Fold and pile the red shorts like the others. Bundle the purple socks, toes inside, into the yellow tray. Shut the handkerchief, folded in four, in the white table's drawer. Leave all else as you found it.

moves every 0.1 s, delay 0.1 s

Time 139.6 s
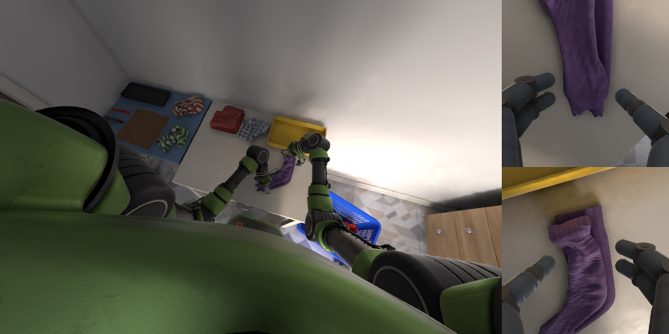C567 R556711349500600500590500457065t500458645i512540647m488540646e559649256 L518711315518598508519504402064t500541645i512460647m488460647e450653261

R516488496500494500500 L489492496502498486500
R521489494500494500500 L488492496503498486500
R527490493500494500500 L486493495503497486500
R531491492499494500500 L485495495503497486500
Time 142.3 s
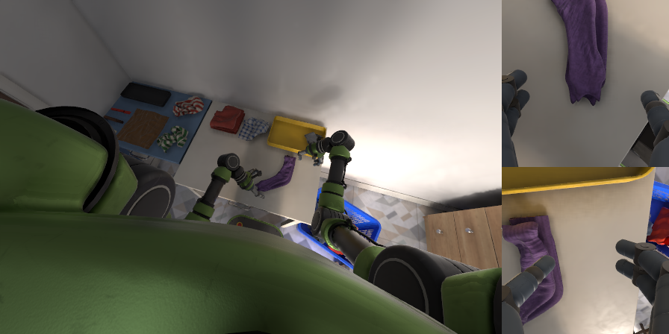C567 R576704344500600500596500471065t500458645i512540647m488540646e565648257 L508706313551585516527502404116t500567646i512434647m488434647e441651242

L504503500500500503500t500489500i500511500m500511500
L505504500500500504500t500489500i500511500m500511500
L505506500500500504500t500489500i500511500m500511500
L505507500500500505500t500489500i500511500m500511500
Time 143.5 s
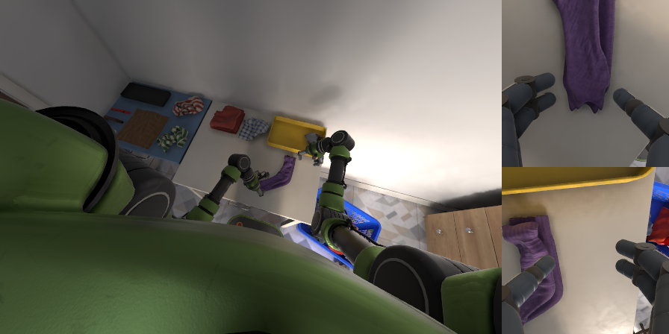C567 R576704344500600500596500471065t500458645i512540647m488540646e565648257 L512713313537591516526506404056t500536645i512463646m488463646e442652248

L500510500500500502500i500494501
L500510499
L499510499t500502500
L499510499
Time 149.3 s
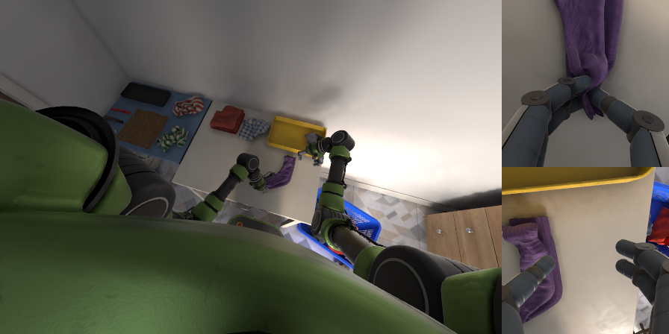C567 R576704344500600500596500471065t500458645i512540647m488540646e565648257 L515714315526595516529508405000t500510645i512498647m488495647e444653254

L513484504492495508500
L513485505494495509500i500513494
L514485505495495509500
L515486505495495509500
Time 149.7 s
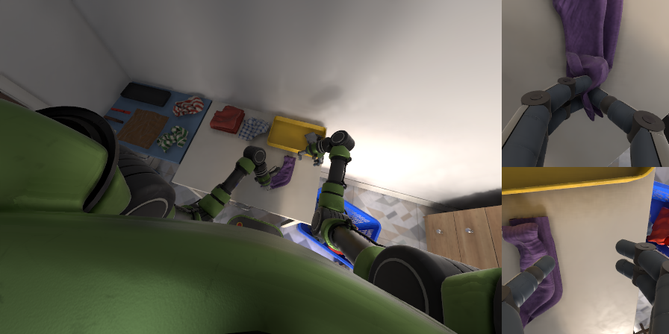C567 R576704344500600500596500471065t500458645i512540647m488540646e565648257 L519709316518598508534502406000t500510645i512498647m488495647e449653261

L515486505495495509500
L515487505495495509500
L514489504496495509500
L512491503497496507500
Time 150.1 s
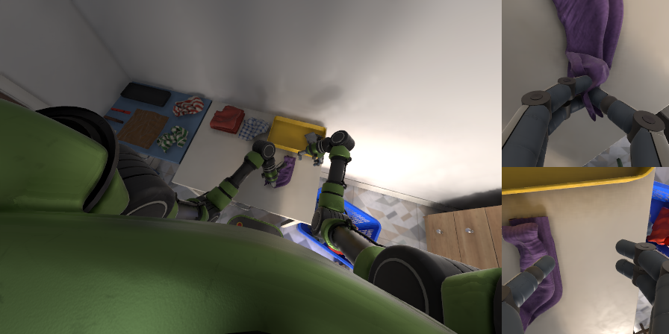C567 R576704344500600500596500471065t500458645i512540647m488540646e565648257 L524705318507600503539500408000t500510645i512498647m488495647e455653267

L509493502498497505500
L505495501498498503500
hold
L500499500
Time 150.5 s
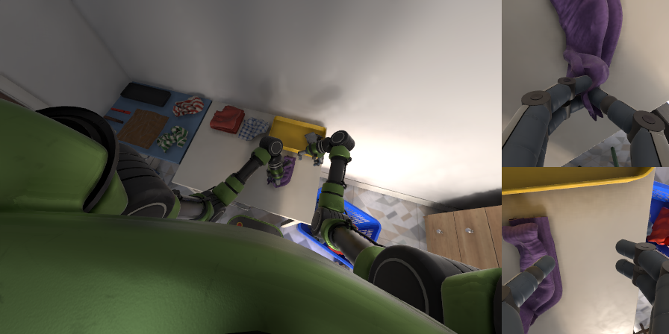C567 R576704344500600500596500471065t500458645i512540647m488540646e565648257 L527703318501600500542500409000t500510645i512498647m488495647e460652272

hold
hold
R504498498 L501501500500500501500
R509496496 L503502501499499503500
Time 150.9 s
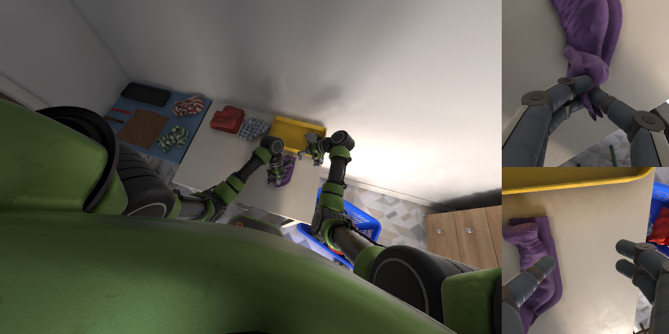C567 R576704344500600500596500471065t500458645i512540647m488540646e565648257 L527703319500600499542500409000t500510645i512498647m488495647e460652272

R517494493 L506503502498498506500
R523492491 L509504504496498508500
R528490489 L511505505496497510500
R530490488 L513507505495497511500
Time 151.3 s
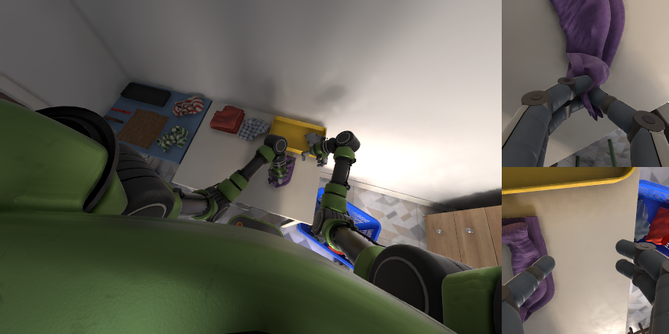C567 R581702342500600500596500471065t500458645i512540647m488540646e566648257 L529704320494600497544500410000t500510645i512498647m488495647e463651275

R531490488 L513507505495497512500
R530492488 L513507505494497512500
R528494488501499499500 L512507505494496512500
R525496488502499499500 L512508505494496512500
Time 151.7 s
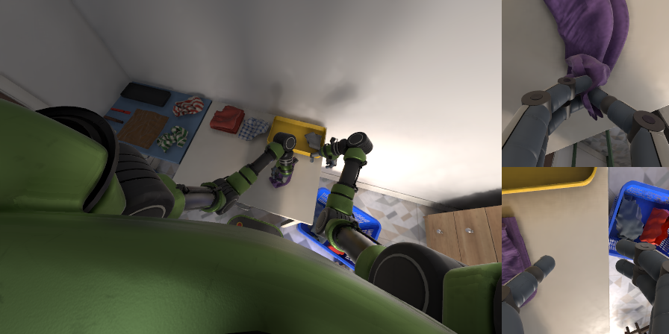C567 R591699339500600500596501471065t500458645i512540647m488540646e569647256 L533707321481598490547500412000t500510645i512498647m488495647e471648282

R523498489504500498500 L512508506495497512500
R522499489505500498500 L512509506495497512500
R521499489506500498500 L512509506495497511500
R520499490506500498500 L512509506495496511500
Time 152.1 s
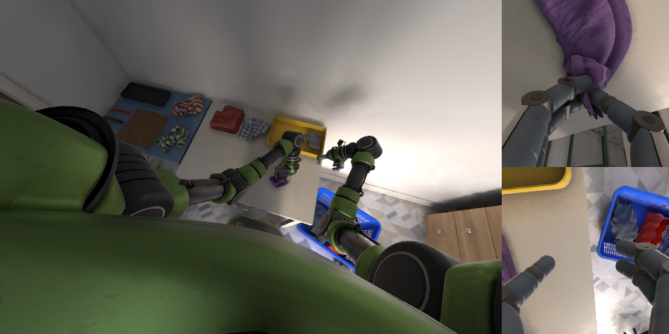C567 R598699336501600504596500471065t500458645i512540647m488540646e570648254 L537709323468593483550502413000t500510645i512498647m488495647e481643289

R517499491506500498500 L511509505495497510500
R514499492505500498500 L510508505496497510500
R511499494505500498500 L507506503496498508500t500483492i500516492m500515493
R508499495 L505504502497498506500t500485493i500514493m500514494
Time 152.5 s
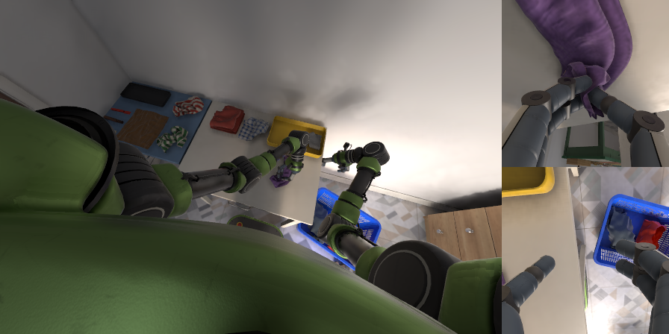C567 R604699333503599511596500471065t500458645i512540647m488540646e570649251 L540713325458588477553503415000t500510645i512498647m488495647e491635298

Lm500513494
L500500500t500486494i500513493
hold
hold
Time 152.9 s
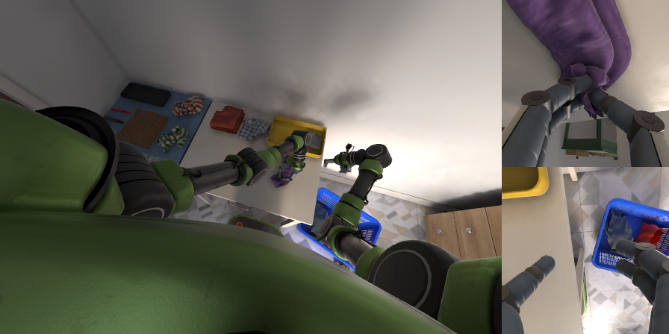C567 R606699332504599513596500471065t500458645i512540647m488540646e570649249 L541713325455586475554503416000t500510645i512498647m488495647e497629302

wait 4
R498499500
hold
hold
hold
L500499501501499500500
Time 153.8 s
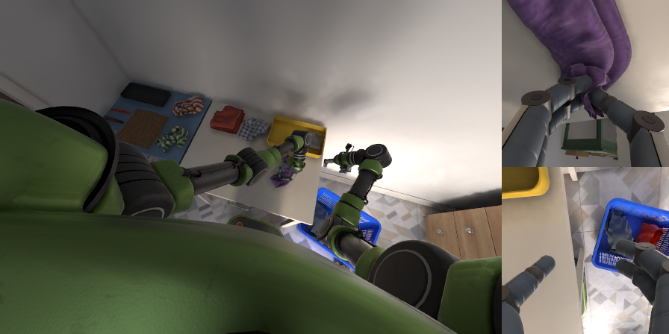C567 R606699332504599513596500471065t500458645i512540647m488540646e570649249 L541713325455586475554503416000t500510645i512498647m488495647e497629302

L501500504501498500500
L502500506501496499500
L502500507500496499500
L503500507500495499500
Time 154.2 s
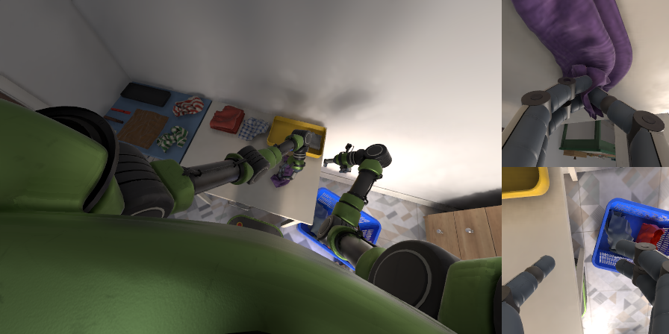C567 R606699332504599513596500471065t500458645i512540647m488540646e570649250 L542714326456586474555504417000t500510645i512498647m488495647e498628304

L503500506501496499500
L502499504501497499500
L500499501
hold
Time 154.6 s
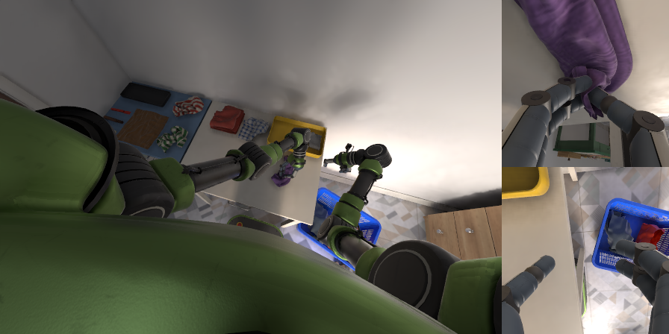C567 R606699332504599513596500471065t500458645i512540647m488540646e570649249 L543714329458586473559504420000t500510645i512498647m488495647e499625306

hold
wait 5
L498498499
hold
hold
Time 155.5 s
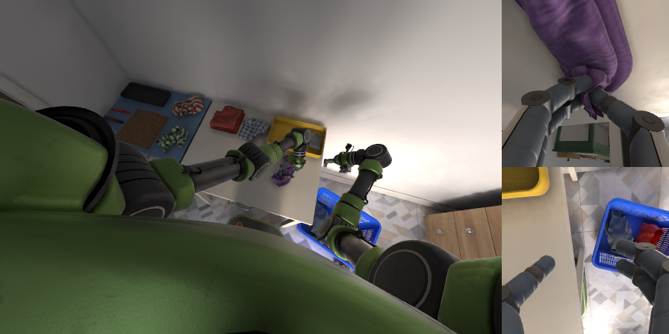C567 R606699332504599513596500471065t500458645i512540647m488540646e570649249 L543714329458587473560504420000t500510645i512498647m488495647e499625306

hold
Lt500487494i500512494m500512494
Lt500495497i500502497m500503497
Lt500511500i500483500m500485500
Lt500522501i500472500m500477500
Lt500525501i500474500m500473500
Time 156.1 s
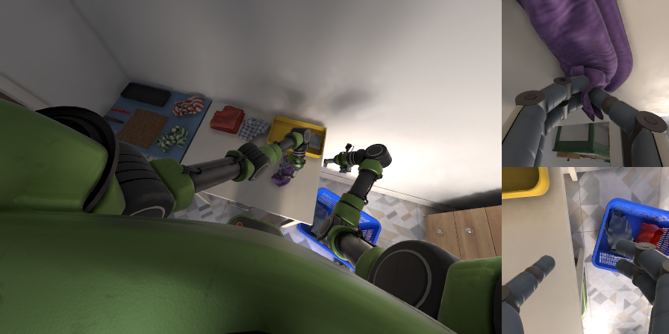C567 R606699332504599513596500471065t500458645i512540647m488540646e570649249 L543714329458587473560504420007t500515644i512491647m488489646e498626306

Lt500516501i500480500m500482500
Lt500506500i500490500
hold
Li500499500
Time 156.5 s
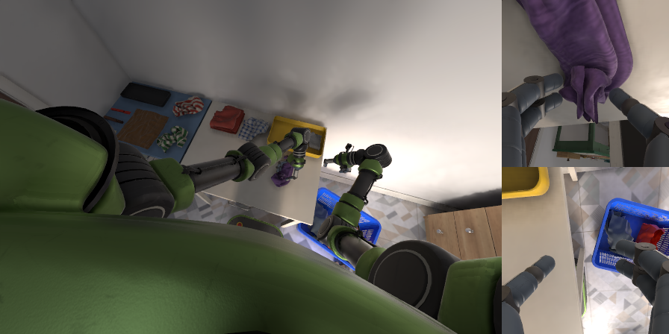C567 R606699332504599513596500471065t500458645i512540647m488540646e570649249 L543714329458587473560504420050t500534646i512468647m488468647e498626306

hold
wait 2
L499499500
hold
L500499500
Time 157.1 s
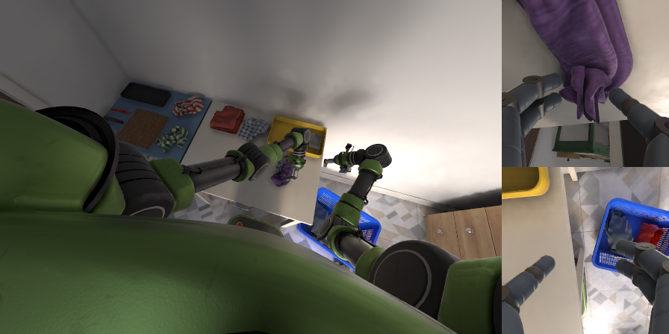C567 R606699332504599513596500471065t500458645i512540647m488540646e570649249 L543714329458587473560504420050t500534645i512467647m488467647e498626306

L499499500
L500499501
L500497502
L501495503
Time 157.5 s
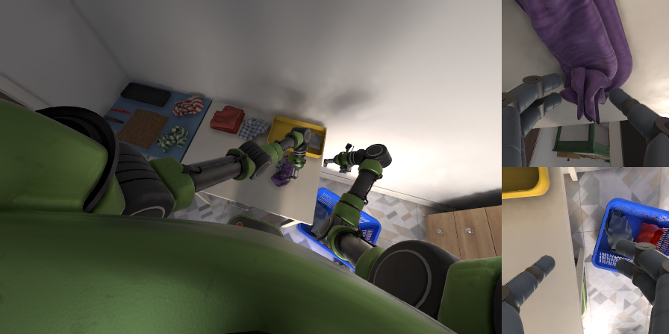C567 R606699332504599513596500471065t500458645i512540647m488540646e570649249 L543714329458587473560504420050t500534645i512467647m488467647e499624307

L501493504
L501492503501499499500
L500490502503499496500
L497487499505498494500
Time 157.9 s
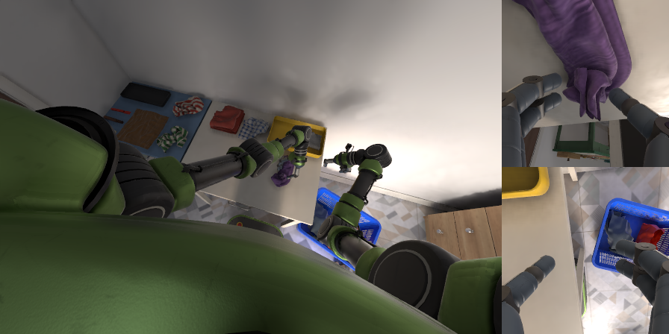C567 R606699332504599513596500471065t500458645i512540647m488540646e570649249 L544712331458587473560504420050t500534645i512467647m488467647e500623308

L494482498506497492500
L491480496507497492500
L490480496507497492500
R499499499 L489481496507497492500
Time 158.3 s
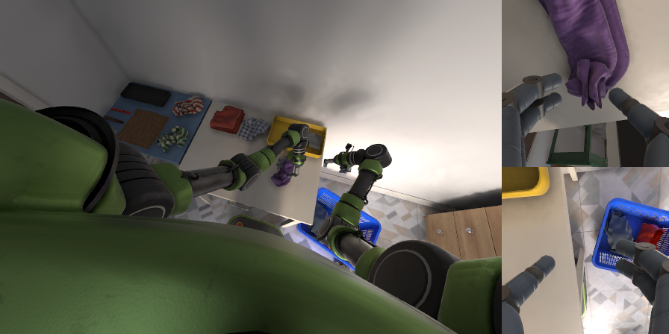C567 R606699332504599513596500471065t500458645i512540647m488540646e570649249 L543707331467592478563504422050t500534645i512467647m488467647e491634300

L488483497507496491500
L485486497507495490500
L480488498507495489500
L474489499507495489500
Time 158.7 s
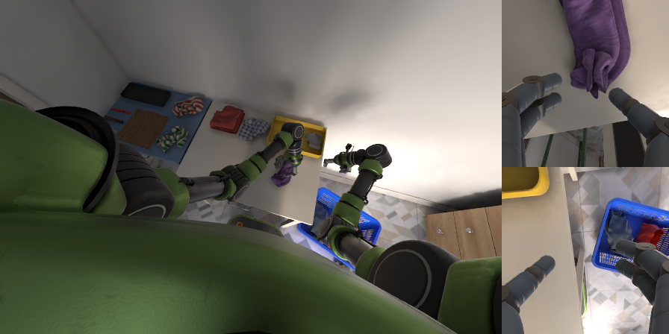C567 R606699332504599513596500471065t500458645i512540647m488540646e570649249 L540702330477596484566503425050t500534645i512467647m488467647e481642292

L468490500507495488500
L463491500508495488500
L459492501508495488500
L457493501508494488500
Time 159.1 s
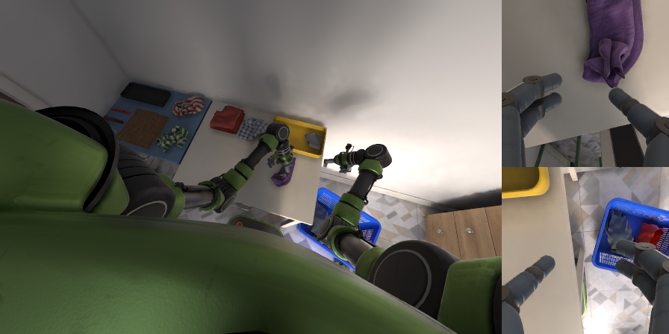C567 R606699332504599513596500471065t500458645i512540647m488540646e570649249 L531699330491599491571500429050t500534645i512467647m488467647e469648283

L456494502507494487500
L456496501507494488500
L457497500508494490500
L459499499508494492500
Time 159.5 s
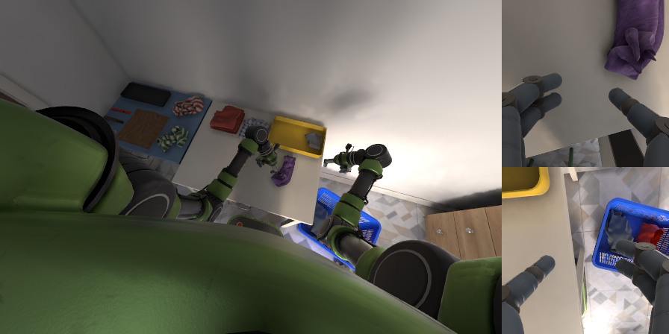C567 R606699332504599513596500471065t500458645i512540647m488540646e571649250 L518697331505600499575496434050t500534645i512467647m488467647e457652272

L460499499508494494500
L460500499508494495500
L459501499508493496500
L459502499508493497500
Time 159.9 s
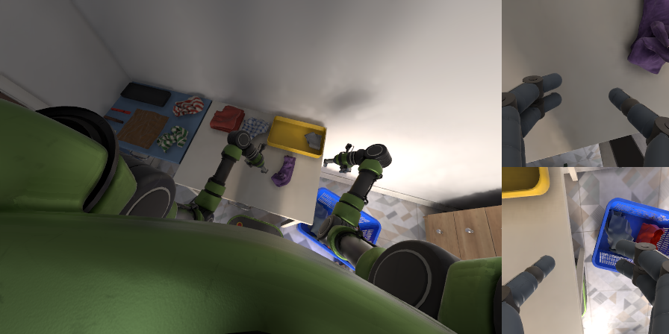C567 R606699333504599513596500471065t500458645i512540647m488540646e571649250 L505697332512599508579496438050t500534645i512467647m488467647e450653261

L460502498507493497500
L462502498507493497500
L468502498506494497500
L475502498505496498500
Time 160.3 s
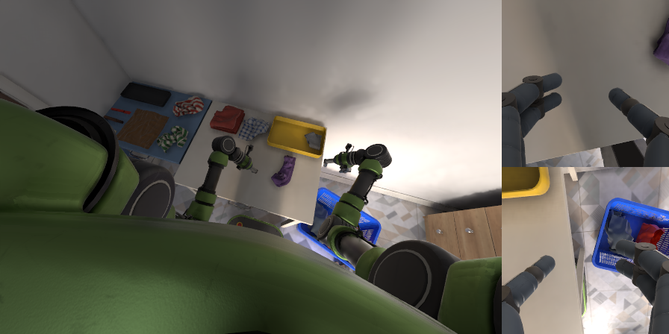C567 R606699333504599513596500471065t500458645i512540647m488540646e571649250 L493698332515597517583497444050t500534645i512467647m488467647e446653250

L485501499
L492501499
hold
hold
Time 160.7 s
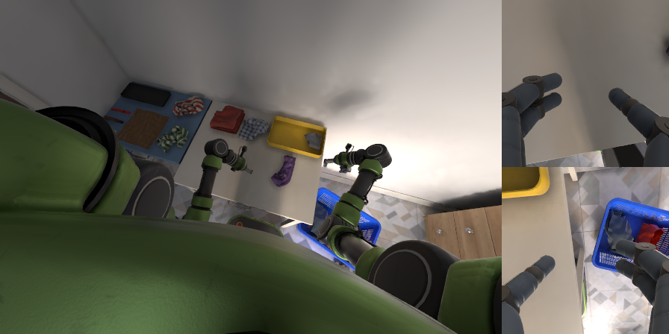C567 R606699333504599513596500471065t500458645i512540647m488540646e571649250 L488698332516597521584498447050t500534645i512467647m488467647e446652245

L499500499500499500500
hold
hold
hold
hold
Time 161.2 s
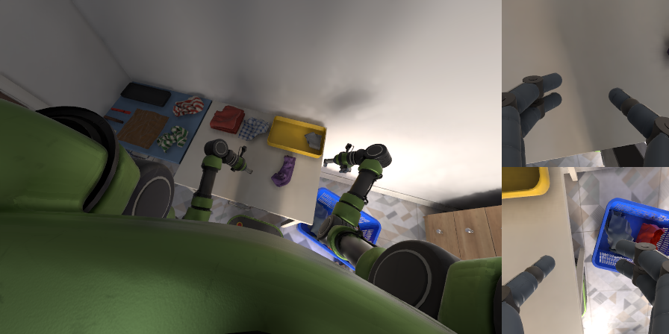C567 R606699333504599513596500471065t500458645i512540647m488540646e571649250 L488699332516597521585498447050t500534645i512467647m488467647e446652245

hold
L500500500
hold
hold
L500500499
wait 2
L504500497500501500500t500492500i500509500m500508500
L509500494500502500500t500488500i500513500m500512500
L517500490500503501500t500488500i500513500m500512500
L523501486500504501500t500488500i500513500m500512500
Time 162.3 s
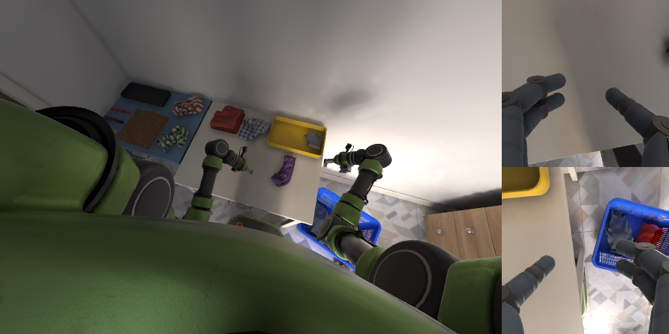C567 R606699333504599513596500471065t500458645i512540647m488540646e571649250 L488699332516597521585498447043t500530646i512471647m488470647e446652245

L529503483500505501500t500491500i500508500m500509500
L532504481499506501500t500492497i500507497m500507498
L533506481499506501500t500497500i500504500m500503500
L533507481499506501500t500495499i500505499m500504499
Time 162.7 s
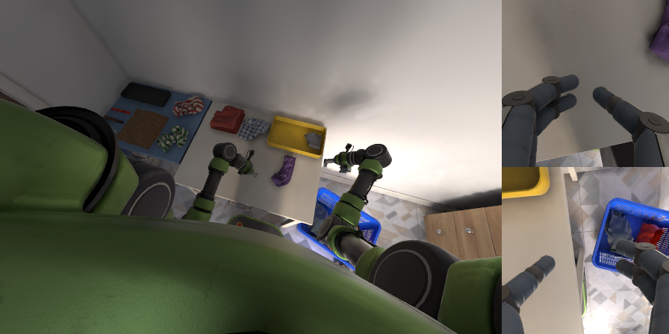C567 R606699333504599513596500471065t500458645i512540647m488540646e571649250 L497700327515597520582499443013t500516645i512485647m488485646e444652245

L533508482499506501500t500486494i500511496m500511496
L532509482499506501500t500499500i500501500m500501500
L532509484499506501500t500493497i500507498m500507498
L531511485500507500500t500506504i500495503m500497503
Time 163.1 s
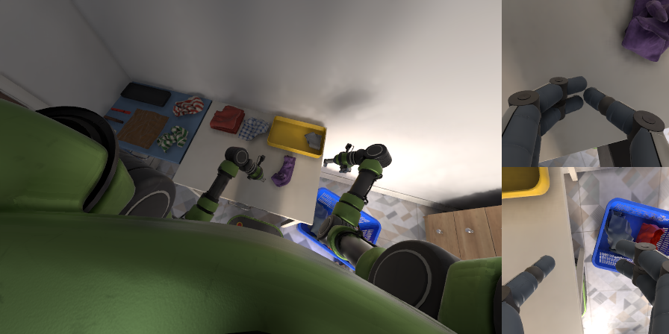C567 R606699333504599513596500471065t500458645i512540647m488540646e571649250 L508702321514597518578500437000t500506642i512493644m488492644e442652248

L532512488500507500500t500499500i500502500m500502500
L532515490499507500500t500506503i500495502m500496502
L531516494499506500500
L529517496499506500500
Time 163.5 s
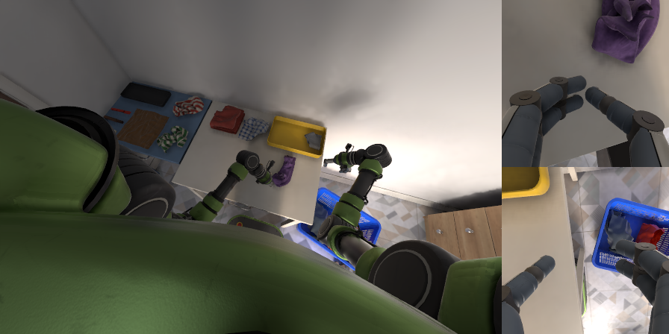C567 R606699333504599513596500471065t500458645i512540647m488540646e571649250 L518706317515598516573500432000t500509644i512492646m488491646e443653253

L523515498500505500500
L517512498500504500500
L510506499
hold
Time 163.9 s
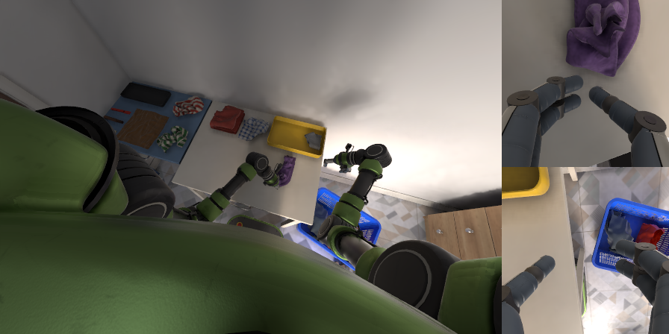C567 R606699333504599513596500471065t500458645i512540647m488540646e571649250 L526711316515598515569500428007t500513645i512489647m488489647e446653258

hold
L500500500
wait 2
L501500501
L503500502
